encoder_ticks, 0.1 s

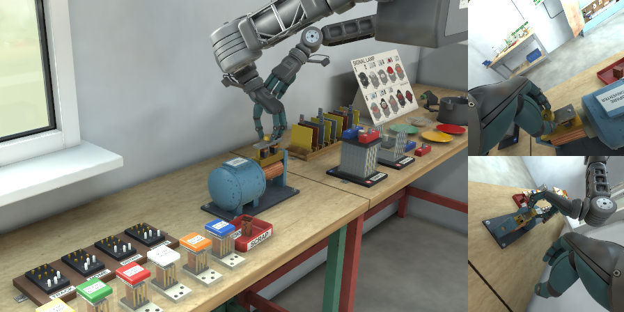R joints 51 46 -76 93 92 -39 -77, 533 -111 248, 39 10 -92, -17 98 4, 46, tips 15 16 125, 21 77 125, 4 78 125, -12 78 122. L joints 56 23 -85 75 95 -92 -120, 406 82 194, -1 -1 -100, 99 16 -1, 25, tips 16 -27 124, 22 -66 126, 4 -68 126, -13 -60 122. Torso joints 616. Base. Camera -536 1266 707, 63 -69 -36, -74 -68 2
2628,2572,1187,3108,3095,1603,1170,46,15,16,125,21,77,125,4,78,125,-12,78,122,2688,2305,1077,2902,3130,1002,680,25,16,-27,124,22,-66,126,4,-68,126,-13,-60,122,616,0,0,2048

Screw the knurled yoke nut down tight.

2628,2573,1187,3110,3094,1603,1172,47,15,16,124,21,77,125,4,78,125,-12,79,122,2639,2397,1130,2987,3156,1154,918,37,16,-20,124,21,-73,125,4,-74,126,-13,-71,122,615,0,0,2048
